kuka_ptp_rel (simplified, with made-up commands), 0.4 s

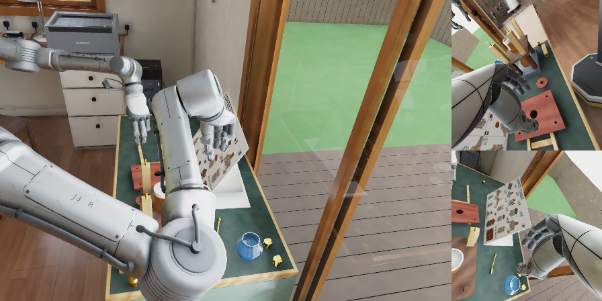R joints 45 51 -44 126 47 -79 37, 602 -149 365, 3 -5 -100, 83 56 -1, 39, tips 14 23 134, 25 78 136, 7 78 135, -11 44 71. L joints 27 55 -35 105 91 -72 -57, 534 266 186, -1 0 -100, 7 100 0, 65, tips 12 -10 134, 26 -91 136, 6 -91 135, -11 -44 71. Torso joints 922. Base. Camera 205 -751 866, 48 67 -57, 84 -53 9

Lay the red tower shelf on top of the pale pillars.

R: PTP_REL {A1 0.20, A2 -16.43, A3 -16.28, A4 5.60, A5 -27.34, A6 -28.42, A7 27.90}
R: GRIP(39.1)
L: PTP_REL {A1 5.53, A2 -12.54, A3 -7.06, A4 -14.77, A5 -4.00, A6 -0.05, A7 -9.54}
L: GRIP(65.0)
